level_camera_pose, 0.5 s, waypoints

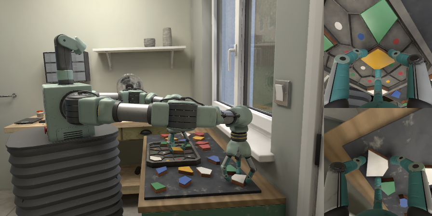R 284 423 864, 0 100 0, -66 0 76, 65, tips 0 -40 146, 35 20 147, -35 20 147. L 61 406 1178, 0 100 0, 98 0 -21, 55, tips 0 34 146, 30 -18 146, -32 -18 146. Base. Camera 456, -1 16 99, 100 4 0
R571606466500600500434500576065t500500500i500500500m500500500 L515602544500600500598500479055t500500500i500500500m500500500 B500500500

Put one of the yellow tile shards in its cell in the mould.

R571606466500600500434500576055t500505500i496497500m504498500 L515602544500600500598500479054t500502500i500499500
